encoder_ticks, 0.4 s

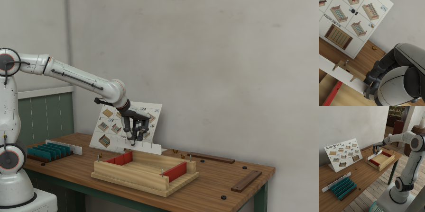R joints 37 -4 117 27 45 -73, 535 -227 145, 6 1 -100, 100 -1 6, 0, tips 21 58 176, 33 76 178, 9 77 177, -14 61 79, -31 59 72. Torso joints 400. Base. Camera -674 -1200 558, 81 56 -16, 56 -83 -2
2474,2007,3382,2359,2561,1215,0,21,58,176,33,76,178,9,77,177,-14,61,79,-31,59,72,400,0,0,2048

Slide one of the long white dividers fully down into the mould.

2574,2085,3302,2381,2628,1089,0,25,90,162,30,60,171,8,61,168,-14,60,79,-30,59,72,400,0,0,2048
